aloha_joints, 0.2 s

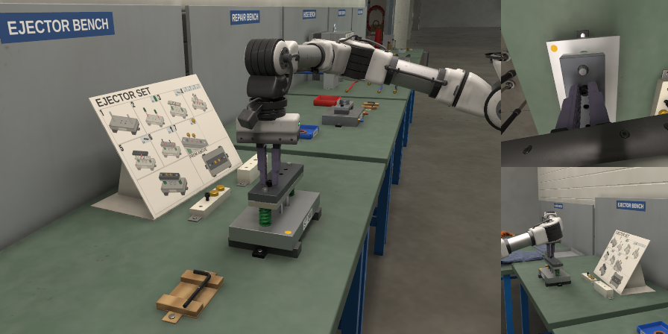R joints -8 104 -87 84 -75 94 -18, 587 444 136, -2 0 -100, 93 37 -2, 12. Torso joints 612. Base. Camera 158 1130 435, 54 -78 -32, -83 -56 -2
[-0.145, 1.821, -1.518, 1.474, -1.311, 1.649, -0.308, 0.11, 0.612, 0.000, 0.000, 0.000]

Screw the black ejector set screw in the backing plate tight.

[-0.142, 1.839, -1.538, 1.479, -1.293, 1.632, 0.222, 0.00, 0.613, 0.000, 0.000, 0.000]
